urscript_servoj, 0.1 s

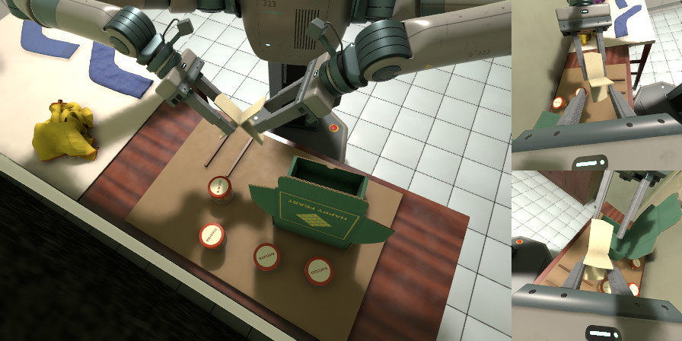R joints 117 55 -97 131 -66 46 -27, 475 -78 197, 15 69 -71, 96 7 27, 47. L joints 127 42 -108 123 131 -38 148, 475 2 231, 4 -72 -69, -98 9 -16, 56. Torso joints 528. Camera 864 107 746, -44 -17 -88, -22 97 -7
servoj([2.0363, 0.9632, -1.6992, 2.2800, -1.1591, 0.8102, -0.4632]) # right
rq_move(162) # right
servoj([2.2222, 0.7361, -1.8859, 2.1530, 2.2819, -0.6594, 2.5914]) # left
rq_move(142) # left
set_torso([0.528])

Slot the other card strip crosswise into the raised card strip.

servoj([1.9999, 0.9654, -1.6521, 2.2808, -1.1762, 0.8334, -0.8215]) # right
rq_move(173) # right
servoj([2.2086, 0.7587, -1.8359, 2.1633, 2.2716, -0.6998, 2.4793]) # left
rq_move(201) # left
